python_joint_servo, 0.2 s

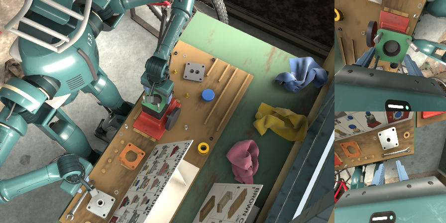R joints 93 86 -83 133 -82 97 -131, 303 -329 217, -1 0 -100, -2 -100 0, 32. L joints 107 34 -106 122 99 -77 -6, 353 95 182, 0 -1 -100, -100 2 0, 81. Torso joints 385. Base. Camera 750 -527 1696, -20 35 -91, 87 48 -1
right.servo_j([1.629, 1.504, -1.453, 2.329, -1.436, 1.698, -2.289])
right.gripper.move(0.032)
left.servo_j([1.870, 0.596, -1.858, 2.129, 1.728, -1.336, -0.109])
left.gripper.move(0.081)
torso.move(0.385)
base.move(0.000, 0.000, 0.000)

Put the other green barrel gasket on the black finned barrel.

left.gripper.move(0.096)
